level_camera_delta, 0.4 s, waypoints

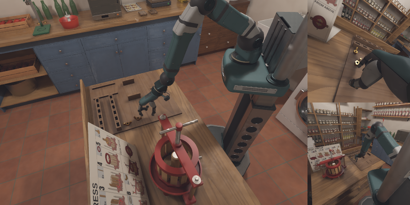R -71 731 626, 0 98 -20, -100 -1 -3, 29, tips 15 17 124, 15 77 125, 6 44 75. Base. Camera 774, -3 71 70, 100 5 0

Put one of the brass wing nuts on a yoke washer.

R498512490500500500499t500500500i500500500m500500500 B500500500
